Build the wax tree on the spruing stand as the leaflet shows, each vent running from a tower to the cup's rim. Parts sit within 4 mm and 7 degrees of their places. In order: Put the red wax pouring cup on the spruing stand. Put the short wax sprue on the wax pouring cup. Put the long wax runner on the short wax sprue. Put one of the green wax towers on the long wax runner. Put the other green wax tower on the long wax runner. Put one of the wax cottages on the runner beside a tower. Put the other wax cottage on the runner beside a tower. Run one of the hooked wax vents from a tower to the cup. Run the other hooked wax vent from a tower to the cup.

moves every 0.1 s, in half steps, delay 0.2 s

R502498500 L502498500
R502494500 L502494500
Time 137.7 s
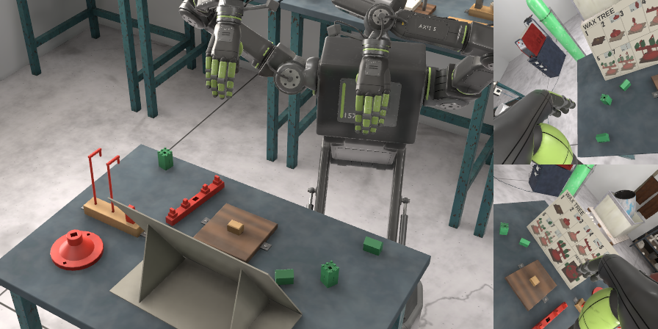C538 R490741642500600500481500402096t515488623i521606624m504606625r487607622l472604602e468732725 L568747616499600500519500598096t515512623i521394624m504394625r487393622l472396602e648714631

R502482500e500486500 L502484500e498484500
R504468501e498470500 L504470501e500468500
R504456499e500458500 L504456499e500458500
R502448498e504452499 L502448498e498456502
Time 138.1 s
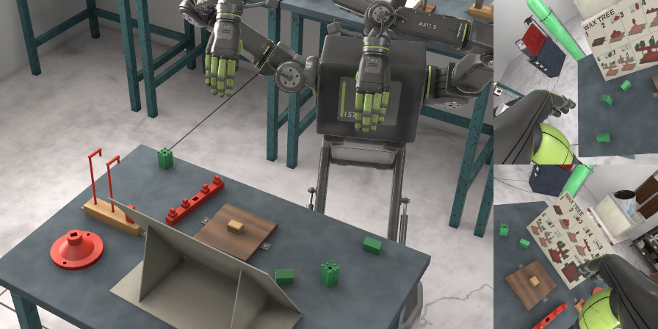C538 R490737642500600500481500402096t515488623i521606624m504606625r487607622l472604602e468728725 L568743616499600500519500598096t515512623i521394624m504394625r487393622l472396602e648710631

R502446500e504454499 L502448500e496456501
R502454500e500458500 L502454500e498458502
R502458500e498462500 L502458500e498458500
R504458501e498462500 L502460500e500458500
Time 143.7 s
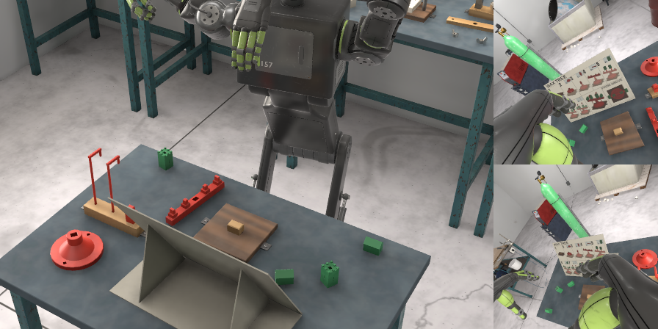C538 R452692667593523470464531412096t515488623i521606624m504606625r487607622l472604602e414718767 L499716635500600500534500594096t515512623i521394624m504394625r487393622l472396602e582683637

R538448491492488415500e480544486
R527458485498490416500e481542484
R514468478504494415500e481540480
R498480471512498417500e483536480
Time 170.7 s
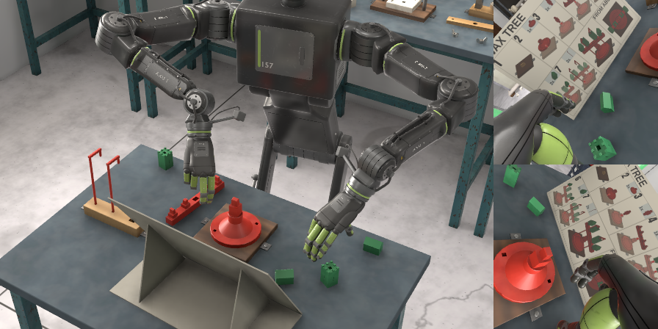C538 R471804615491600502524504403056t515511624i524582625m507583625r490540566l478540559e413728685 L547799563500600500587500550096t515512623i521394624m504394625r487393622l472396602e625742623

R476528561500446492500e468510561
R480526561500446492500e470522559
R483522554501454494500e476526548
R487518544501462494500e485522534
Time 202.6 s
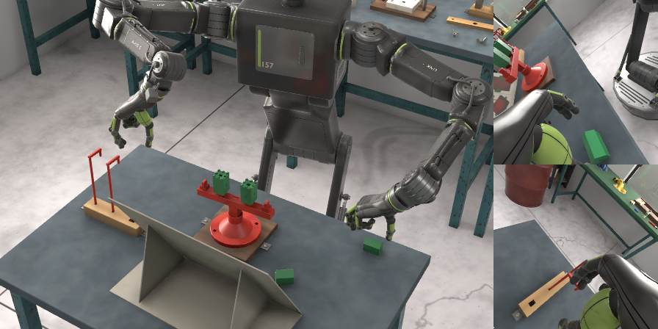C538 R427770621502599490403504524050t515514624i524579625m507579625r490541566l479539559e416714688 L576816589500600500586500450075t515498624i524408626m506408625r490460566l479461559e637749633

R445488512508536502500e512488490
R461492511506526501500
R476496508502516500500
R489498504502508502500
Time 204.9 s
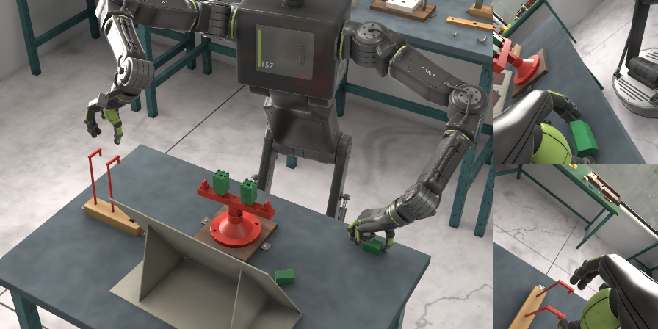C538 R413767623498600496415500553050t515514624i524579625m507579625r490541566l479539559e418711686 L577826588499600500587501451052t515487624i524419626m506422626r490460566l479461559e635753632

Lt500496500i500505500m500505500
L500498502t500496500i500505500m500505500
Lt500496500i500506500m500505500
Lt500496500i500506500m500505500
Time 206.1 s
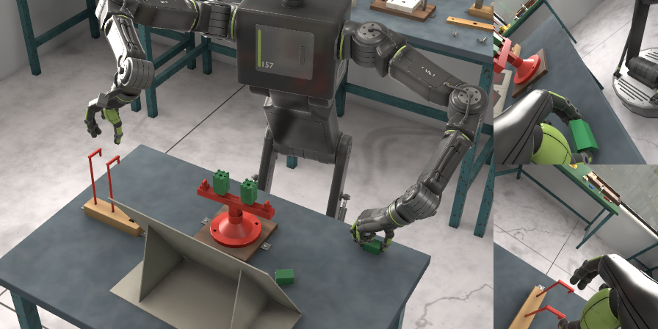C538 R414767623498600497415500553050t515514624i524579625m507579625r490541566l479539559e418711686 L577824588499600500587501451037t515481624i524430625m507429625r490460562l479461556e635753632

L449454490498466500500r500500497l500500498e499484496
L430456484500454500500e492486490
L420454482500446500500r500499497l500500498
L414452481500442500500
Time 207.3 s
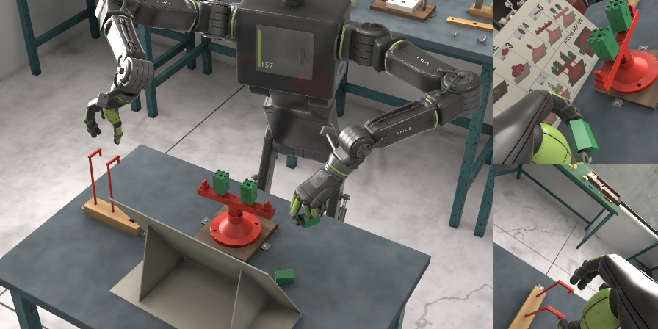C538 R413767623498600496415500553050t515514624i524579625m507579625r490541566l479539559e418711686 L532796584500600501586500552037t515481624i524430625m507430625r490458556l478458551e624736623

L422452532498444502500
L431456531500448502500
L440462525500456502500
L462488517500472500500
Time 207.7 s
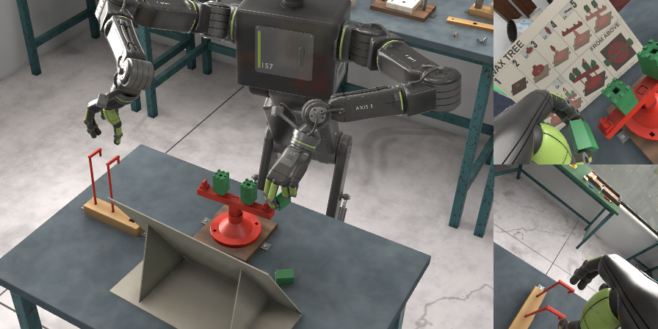C538 R413767623498600496415500553050t515514624i524579625m507579625r490541566l479539559e418712686 L514785592499600500556500583037t515481624i524430625m507430625r490458556l478458551e608730616

L484512509500486500500
L497516504500494500500
hold
hold
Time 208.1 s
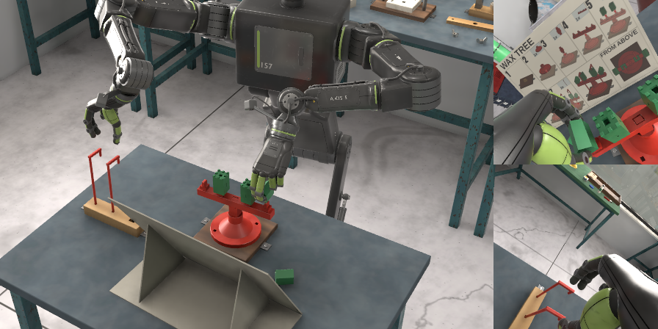C538 R413768623498600496415500553050t515514624i524579625m507579625r490541566l479539559e418712686 L510787593500600500547500588037t515481624i524430625m507430625r490458556l478458551e600729614

hold
L502498502
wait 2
L506500501
hold
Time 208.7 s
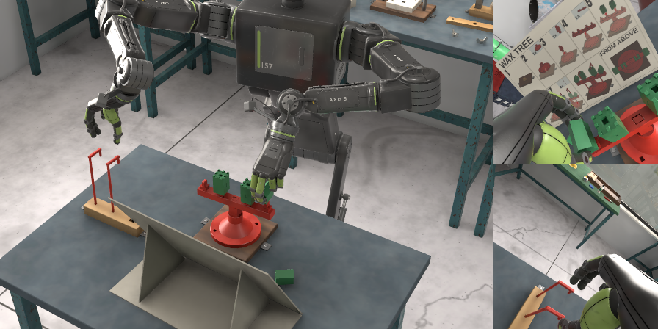C538 R413767623498600496415500553050t515514624i524579625m507579625r490541566l479539559e418712686 L510787593500600500547500588037t515481624i524430625m507430625r490458556l478458551e599729614

hold
hold
L504506503500500502500
L506512503500502502500
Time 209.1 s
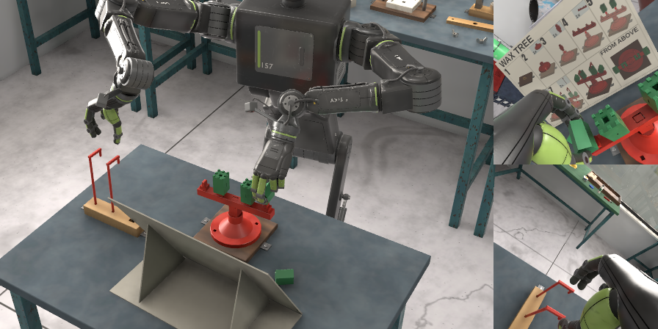C538 R413767623498600496415500553050t515514624i524579625m507579625r490541566l479539559e418712686 L511788593499600500547500588037t515481624i524430625m507430625r490458556l478458551e600729614

L506516503500502502500
L504518501
L502516500500502500500
L500512498500506500500
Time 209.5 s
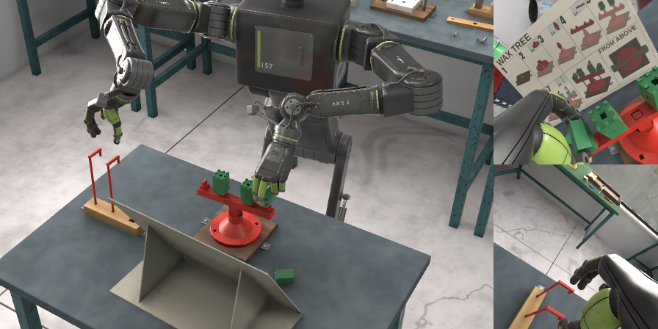C538 R413767623498600496415500553050t515514624i524579625m507579625r490541566l479539559e418712686 L511791593498600500548501588037t515481624i524430625m507430625r490458556l478458551e601732614

L498510498500508500500e498498500
L499506496500506500500e496498499
hold
hold
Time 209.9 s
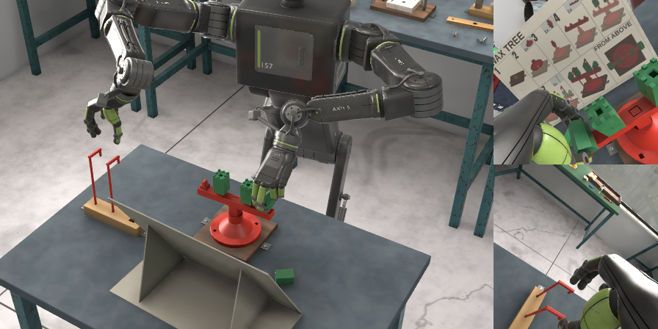C538 R413767623498600496415500553050t515514624i524579625m507579625r490541566l479539559e418711686 L511794592499600500552501586037t515481624i524430625m507430625r490458556l478458551e601732614

hold
Lt502485498i499507499m499508498r500499500
Lt501495499i500502499m500503499
Lt500501500i500499500m500499500r500501500
Lt499503500i500497500m500497500r500501500
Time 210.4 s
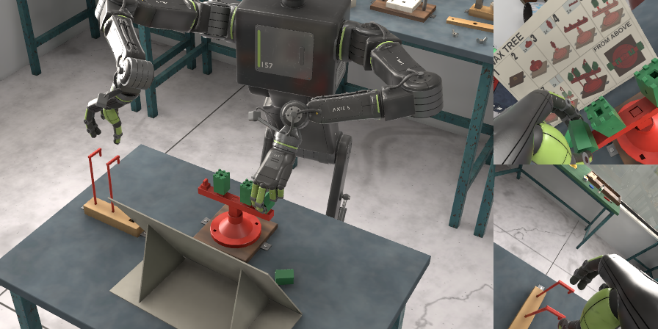C538 R413767624498600496415500553050t515514624i524579625m507579625r490541566l479539559e418711686 L511794592498600500552501586037t516482624i524429626m506430625r490457556l478458551e601732614

Lt499504500i500495500m500495500
Lt499516500i500482500m500481500r500501504l500502504
Lt500514500i500482500m500482500l500501503
Lt500510500r500501507l501502506
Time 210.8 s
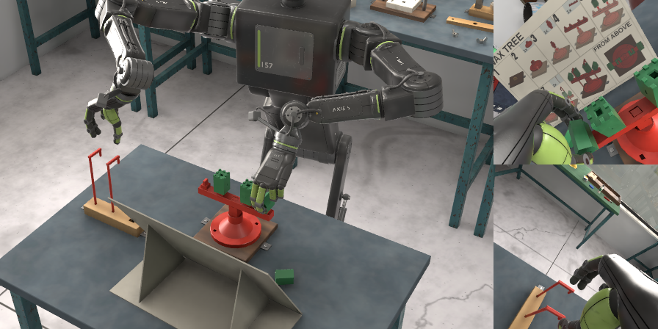C538 R413767623498600496415500553050t515514624i524579625m507579625r490541566l479539559e418711686 L511794592498600500552501586046t515486624i524425625m506425626r490458556l478458551e601732614

Lt500502500l501500503
Li500499500r500500504l500500503
Ll500500502
Lr500500502l500501503
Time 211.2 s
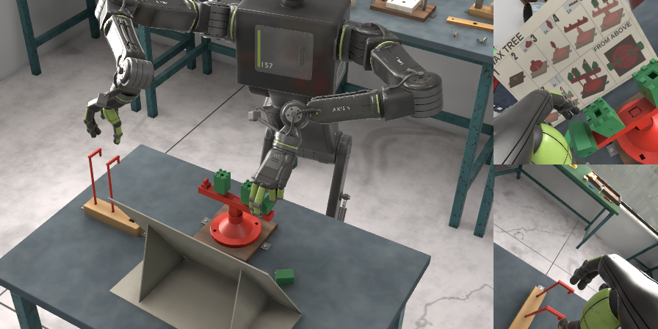C538 R413767623498600496415500553050t515514624i524579625m507579625r490541566l479539559e418711686 L511794592498600500552501586074t515498625i524409626m506409625r491460563l479460557e601732614

Ll500500501
Ll501500501
L502494502
L502480502
L502464502500502500500
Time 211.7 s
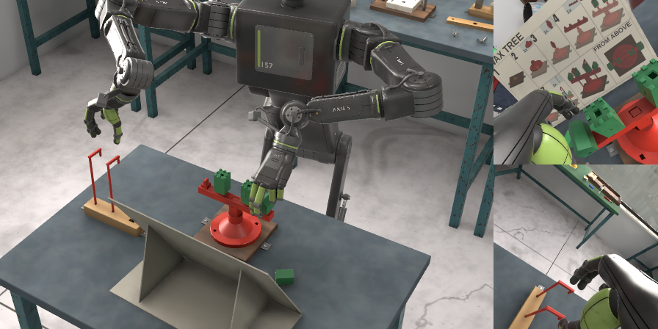C538 R413767623498600496415500553050t515514624i524579625m507579625r490541566l479539559e418711686 L511793592498600500552501586074t515498625i524408626m506409625r491460566l479461559e601732614

L502448498498504500500
L503444493498508500500
L507478483496518497500
L509518473494530497500
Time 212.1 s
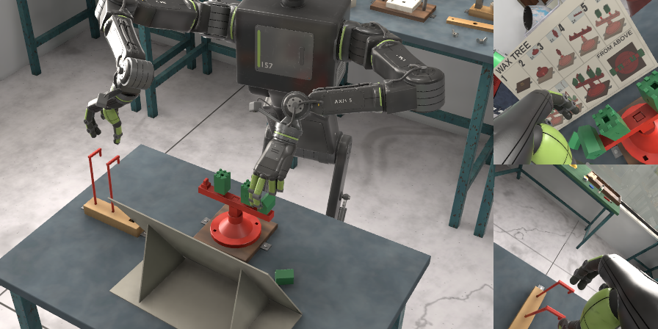C538 R413767624498600496415500553050t515514624i524579625m507579625r490541566l479539559e418711686 L511783591499600499556502583074t515498625i524408626m506409625r491460566l479461559e603728615

L512540468493534497500
L515542466493536497500
L514544468493536497500e510516502
L512542470493534497500e506514501
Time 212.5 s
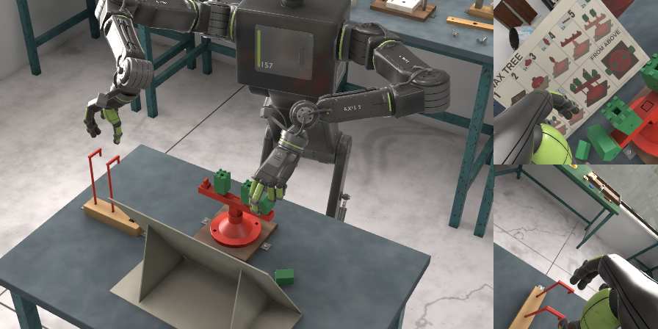C538 R413768623498600496415500553050t515514624i524579625m507579625r490541566l479539559e418711686 L514792583501600494575503566074t515498625i524408626m506409625r491460566l479461559e607732615

L510540471493534495500
L512542470495536495500
L512542468494536497500
L512542468493534497500
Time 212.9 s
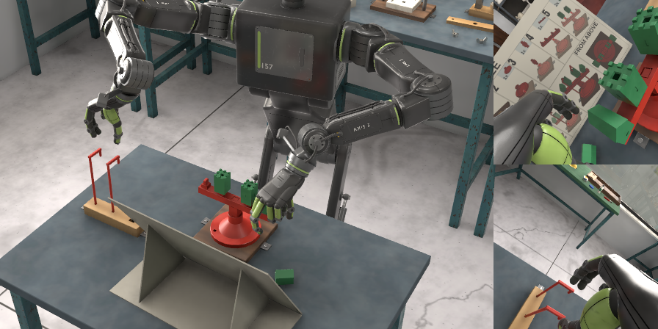C538 R413767624498600496415500553050t515514624i524579625m507579625r490541566l479539559e418712686 L515800577503599489588503547074t515498625i524408626m506409625r491460566l479461559e607736615

L512542468491536496500
L512540470493536497500
L511536474493532497500
L510532478493528497500
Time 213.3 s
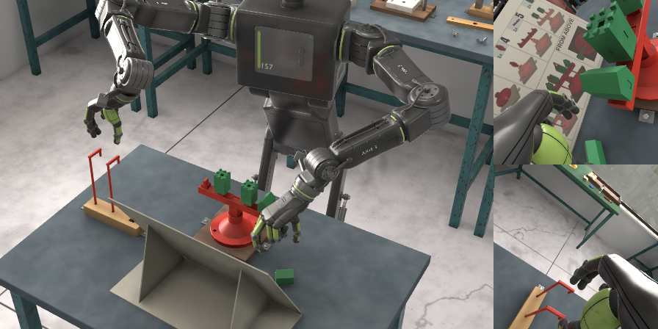C538 R413767623498600496415500553050t515514624i524579625m507579625r490541566l479539559e418712686 L518809569502599484597502522074t515498625i524408626m506409625r491460566l479461559e606743614

L507524483494522497500
L504514489496514499500
L503506496498506500500
hold
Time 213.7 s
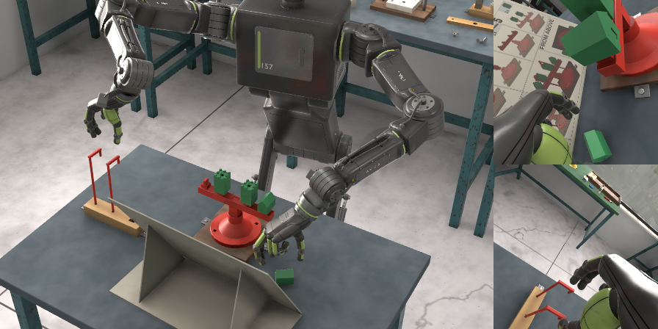C538 R413767623498600496415500553050t515514624i524579625m507579625r490541566l479539559e418712686 L519815564500598479600501506074t515498625i524408626m506409625r491460566l479461559e604749614

hold
L505510497t500496500i500504500m500505500
L508524491498498498500
L505534493t500496500i500504500m500505500e488514500
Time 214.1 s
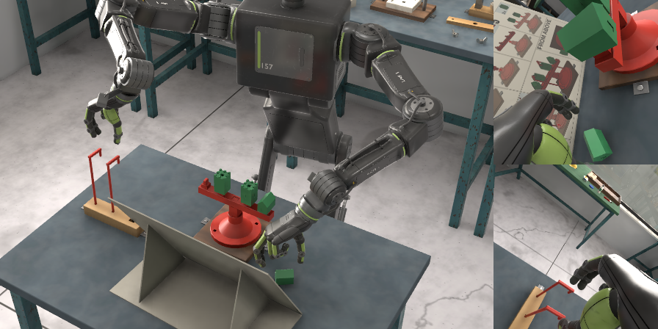C538 R413767624498600496415500553050t515514624i524579625m507579625r490541566l479539559e418712686 L520816564501598479600501506072t515497625i524409626m506410625r491460566l479461559e604750614

L502536498t500496500i500504500m500505500e486516499
R502498502 L502534502i500504500m500505500e488518500
L501526504t500496500i500504500m500505500
L501514504t500496500i500504500m500505500
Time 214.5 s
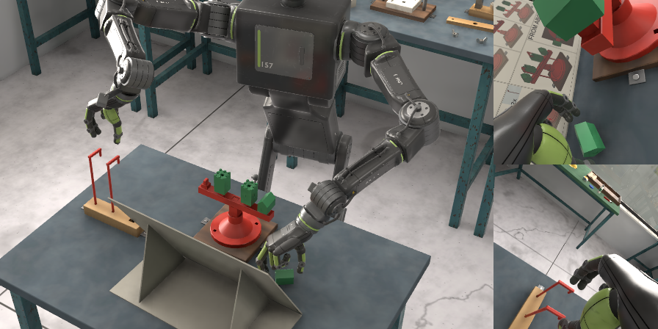C538 R413767623498600496415500553050t515514624i524579625m507579625r490541566l479539559e418711686 L520824563502598479600500507061t515492625i524415626m506417626r491460566l479461559e602753614

Lt500496500i500504500m500505500
Lt500496500i500505500m500505500
Lt500496500i500505500m500505500
Lt500496500i500505500m500505500
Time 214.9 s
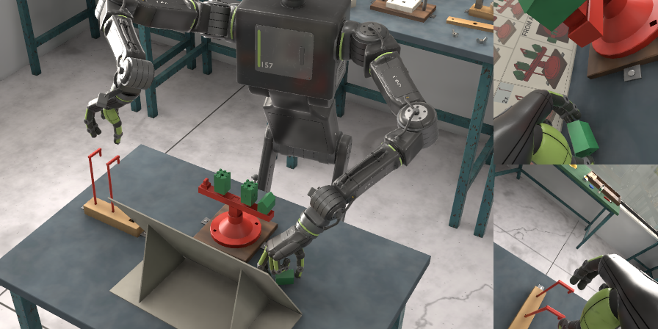C538 R413767624498600496415500553050t515514624i524579625m507579625r490541566l479539559e418711686 L520826563502598479600500506049t515487625i524421626m506424626r491460566l479461559e602754614

Lt500496500i500505500m500505500
Lt500496500i500505500m500506500
Lt500495500i500506500m500506500
Lt500500499i500506500m500500499
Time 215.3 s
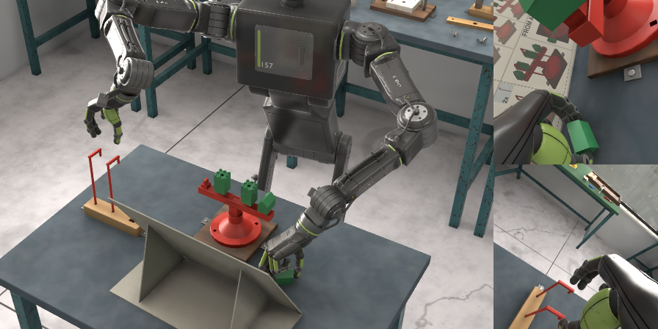C538 R413767623498600496415500553050t515514624i524579625m507579625r490541566l479539559e418711686 L520826563502598479600500506041t515483625i524426626m506428626r491460566l479461559e602754614

Li500506500
Lt500493499i500502499m500504499
Lt501484498i499504498m500508498r499500498l500500498
L502496502t502478497i499507498m500510498r500500497
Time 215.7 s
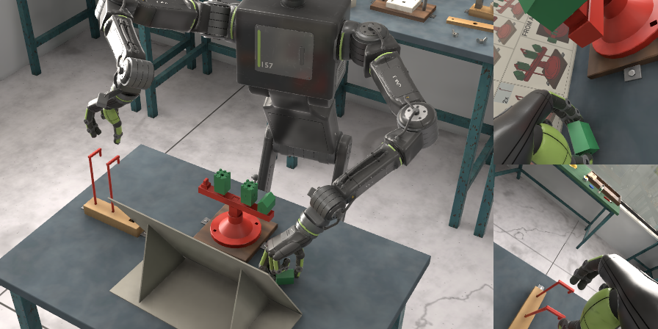C538 R413767623498600496415500553050t515514624i524579625m507579625r490541566l479539559e418711686 L520826563502598479600500506039t515484624i524430626m506430625r491460566l479461559e602754614

L502480502t502479496i499509498m500510497l500500497
L500460502r500500497
L491438506500498500500m499511496r500500497l501500498
L479424512500492500500l501499498
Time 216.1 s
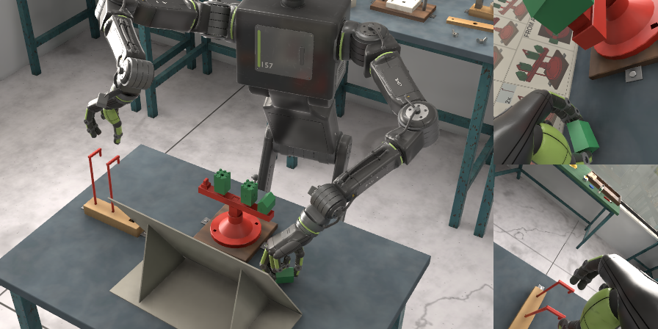C538 R413767623498600496415500553050t515514624i524579625m507579625r490541566l479539559e418711686 L520822563502598479600500506037t516482624i524430625m507430626r490460563l479461556e603752614

Re503500496 L453424523500482500500t501481496r500500497l500499498e478442490
L428432533500474500500e454440487
L415436538500470500500r500499497l500500498e437444488
L413438540500468502500e432444493
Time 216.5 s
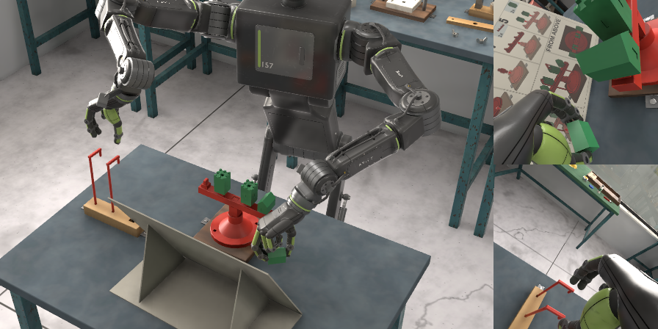C538 R414767624498600496415500553050t515514624i524579625m507579625r490541566l479539559e418711686 L511807567504598479598500518037t516482624i524430625m506430625r491460559l479460554e599741612

L410440542500468502500l500499498
L412436542500468502500r499499498
L413436540500466502500
L415438540500466502500e406462512
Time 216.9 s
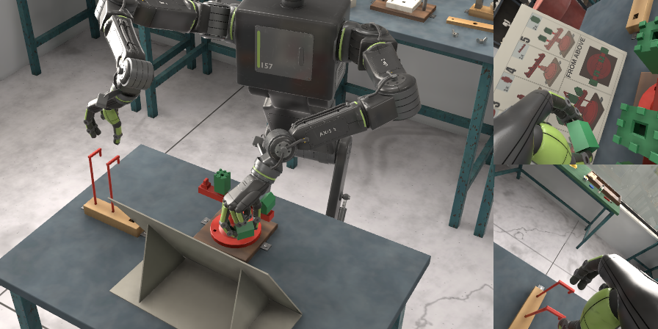C538 R413767623498600496415500553050t515514624i524579625m507579625r490541566l479539559e418711686 L492794576508598481592500540037t516482624i524430625m506430625r490459557l478459552e583730612

L419438547500466502500t500481496r500498499l500499499e406456520
L428438555500466502500
L445438571500464502500
L469440586500464500500
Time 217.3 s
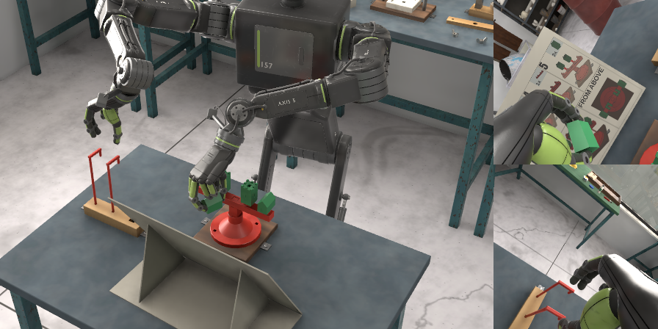C538 R413768623498600496415500553050t515514624i524579625m507579625r490541566l479539559e418711686 L474782586512598484578501562037t515482624i524430625m506430625r490457556l478458551e564721616

L493446597500466500500e459450533
L509458598500468502500e470452531
L514492584500472502500e473474523
L514530566502478500500
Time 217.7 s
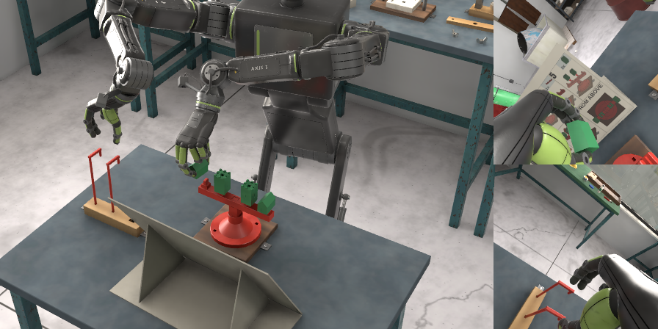C538 R413767624498600496415500553050t515514624i524579625m507579625r490541566l479539559e418711686 L470771606515598487560502580037t515482624i524430625m506430625r490457555l478458551e555710623

L509560538e477540491
L503570515e485560481
L504560503e491560482
L504542501500500500500e494550487
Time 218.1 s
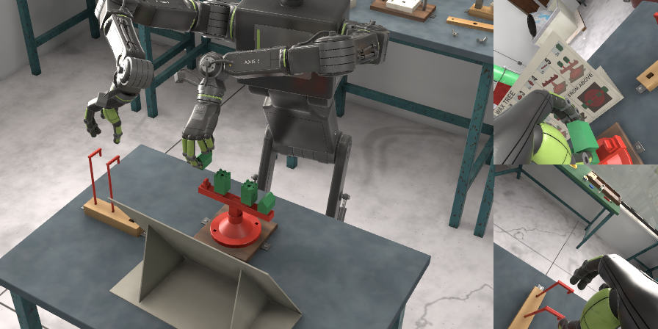C538 R413767624498600496415500553050t515514624i524579625m507579625r490541566l479539559e418711686 L472781615516598489552501586037t515482624i524430625m506430625r490457555l478458551e550716622

L504518503e498530491
hold
hold
hold
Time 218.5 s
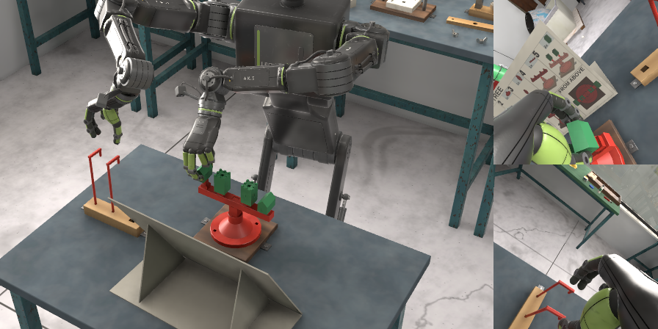C538 R413767624498600496415500553050t515514624i524579625m507579625r490541566l479539559e418711686 L472787615516598489552501586037t515482624i524430625m506430625r490457555l478458551e550722620

L507506503500500498500
L509514504501502496500
L507518505
L506518503
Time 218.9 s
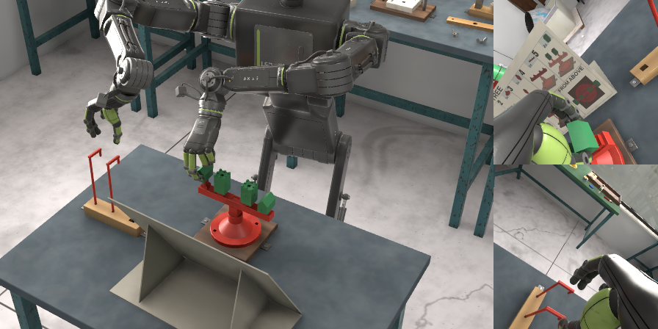C538 R413767624498600496415500553050t515514624i524579625m507579625r490541566l479539559e418711686 L473789615517598489552500585037t515482624i524430625m506430625r490457555l478458551e550723620

L504518503500502500500
L504516503500504500500
hold
L504500503
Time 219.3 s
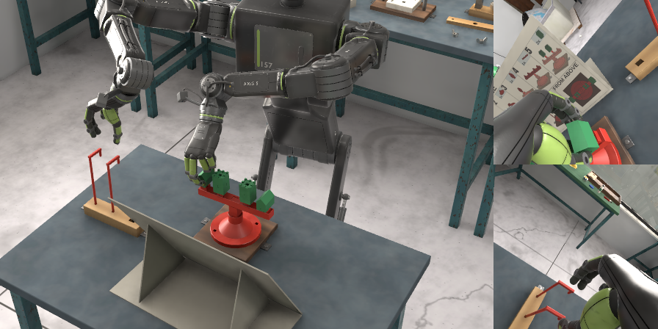C538 R413767624498600496415500553050t515514624i524579625m507579625r490541566l479539559e418711686 L473793616518598489554500584037t515482624i524430625m506430625r490457555l478458551e550725619

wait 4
Lm500512496
L504496501
hold
hold
hold
R504510501t500505500i500495500m500495500 Lt501490499i499504499m500506498
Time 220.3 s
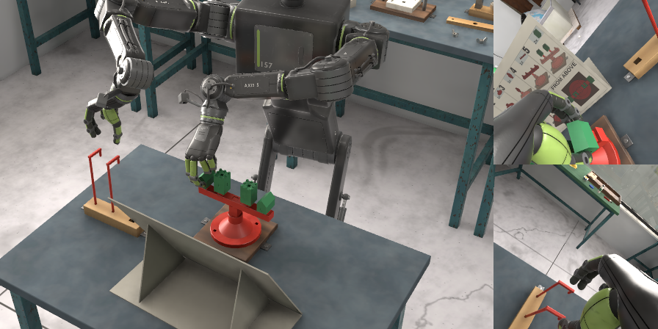C538 R413767624498600496415500553050t515514624i524579625m507579625r490541566l479539559e418711686 L473793616517598489554500584037t515482624i524430625m506430625r490457555l478458551e550725619

R504526501 Lt500499500i500501500m500501500
R504540501t500505500i500495500m500495500 Lt500502500i500498500m500498500
R504546501i500498500m500499500 Lt500504500i500496500m500496500
R504540503t501509499i500496499m500496499r500500499l500501499 L502496500t500509500i500487500m500487500r500501502l500501501
